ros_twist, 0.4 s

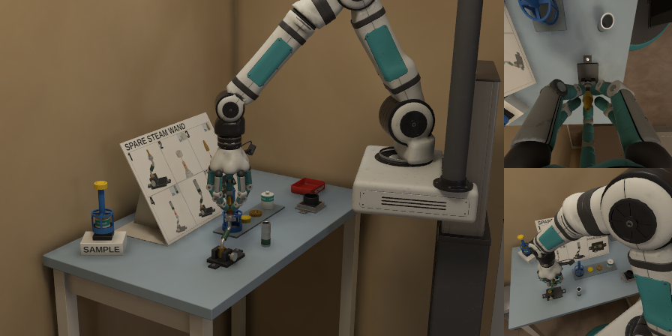R 480 146 150, 0 0 -100, -27 96 0, 23, tips 0 -20 146, 19 -7 146, 11 16 146, -11 16 146, -19 -7 146. Base. Camera 10 1860 814, 22 -93 -31, -97 -24 1

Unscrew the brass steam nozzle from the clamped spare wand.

twist: {linear: {x: -0.001, y: 0.000, z: 0.000}, angular: {x: 0.01, y: -0.01, z: -1.98}}
gripper: {position: 0.023}
thumb: {thumb_x: 0.000, thumb_y: 0.000, thumb_z: 0.000}
index: {index_x: 0.000, index_y: 0.000, index_z: 0.000}
middle: {middle_x: 0.000, middle_y: 0.000, middle_z: 0.000}
ring: {ring_x: 0.000, ring_y: 0.000, ring_z: 0.000}
little: {little_x: 0.000, little_y: 0.000, little_z: 0.000}
cmd_vel: {linear: {x: 0.000, y: 0.000}, angular: {z: 0.000}}
